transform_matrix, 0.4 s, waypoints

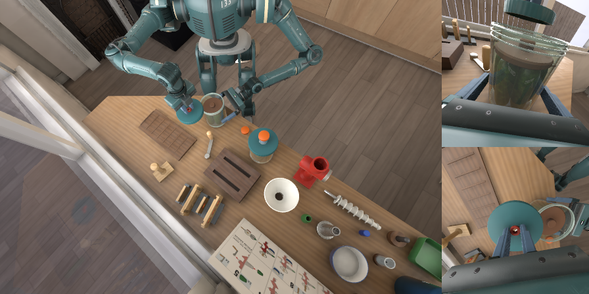R 490 -90 190, -1 0 -100, -78 63 1, 21. L 426 7 49, 53 -82 -22, -84 -55 0, 107. Base. Camera 906 170 885, -33 -15 -93, -7 99 -14
right matrix: -0.630 -0.776 -0.011 0.490 -0.777 0.630 0.002 -0.090 0.005 0.010 -1.000 0.190; gripper: 0.021
left matrix: 0.123 -0.837 0.534 0.426 -0.182 -0.548 -0.817 0.007 0.975 0.003 -0.220 0.049; gripper: 0.107
base: 0.000 0.000 0.000

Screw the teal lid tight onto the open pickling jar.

right matrix: -0.630 -0.776 -0.017 0.479 -0.776 0.630 0.008 -0.073 0.005 0.018 -1.000 0.189; gripper: 0.011
left matrix: 0.117 -0.837 0.535 0.426 -0.177 -0.548 -0.818 0.007 0.977 0.001 -0.212 0.049; gripper: 0.097
